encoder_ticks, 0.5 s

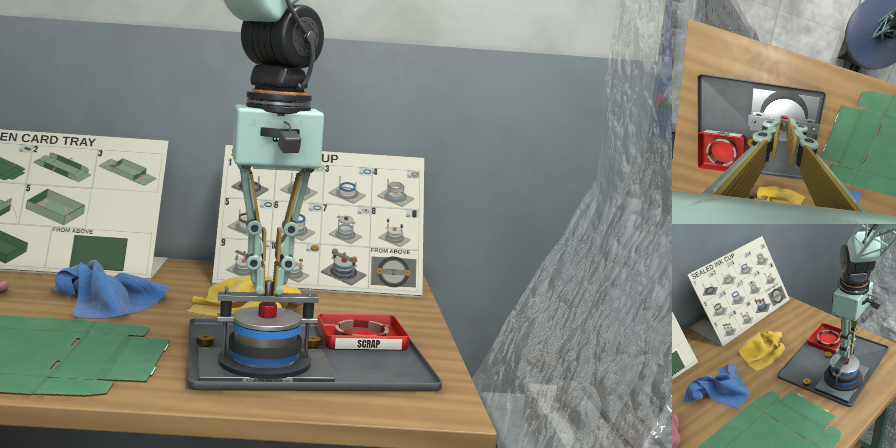R joints 41 42 96 0 41 -49, 650 -533 144, 1 0 -100, -15 99 0, 13. Torso joints 143. Camera -554 -596 451, 98 -2 -18, -1 -100 7
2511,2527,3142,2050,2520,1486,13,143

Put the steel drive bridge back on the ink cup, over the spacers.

2511,2527,3142,2050,2520,1486,25,143
